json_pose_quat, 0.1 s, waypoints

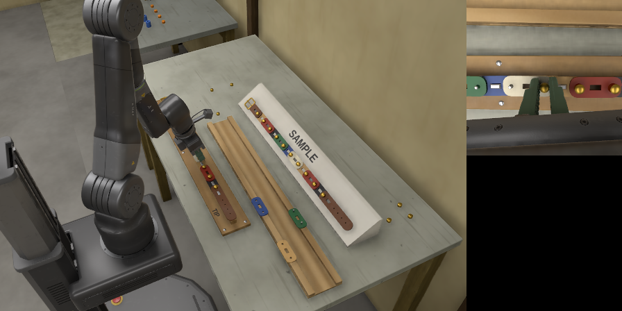R 348 188 46, 27 3 -96, 9 -100 -1, 13. Base. Camera 83 -791 1020, 26 67 -70, 91 -41 -5
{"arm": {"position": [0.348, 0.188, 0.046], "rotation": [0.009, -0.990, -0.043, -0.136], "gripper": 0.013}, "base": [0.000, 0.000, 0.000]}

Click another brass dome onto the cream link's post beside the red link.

{"arm": {"position": [0.348, 0.188, 0.041], "rotation": [0.006, -0.990, -0.044, -0.130], "gripper": 0.000}}
